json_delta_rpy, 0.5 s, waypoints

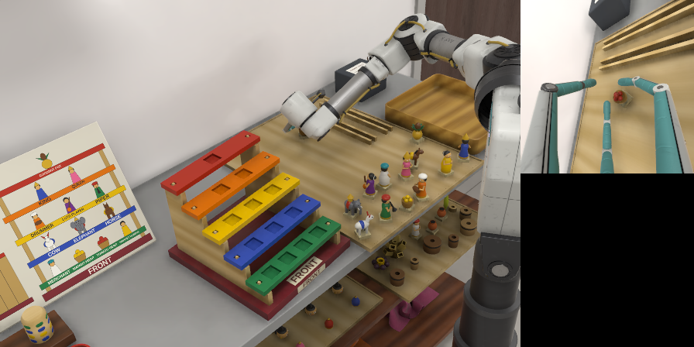R 590 -549 74, 20 -79 -57, -31 51 -81, 50, tips 0 -31 199, 28 15 200, -28 15 199. Base. Camera 101 1021 1028, 31 -76 -57, -94 -32 -9

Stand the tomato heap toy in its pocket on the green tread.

{"arm": {"position": {"x": -1.0, "y": 4.4, "z": 0.1}, "rotation": {"roll": 29.6, "pitch": 10.6, "yaw": 12.2}, "grip": 0.21, "thumb": {"thumb_x": 0.0, "thumb_y": 5.3, "thumb_z": -0.7}, "index": {"index_x": -6.2, "index_y": -2.6, "index_z": -1.5}, "middle": {"middle_x": 5.1, "middle_y": -2.6, "middle_z": -0.5}}, "base": {"forward": -0.1, "left": 0.0, "turn_left": 0.0}}
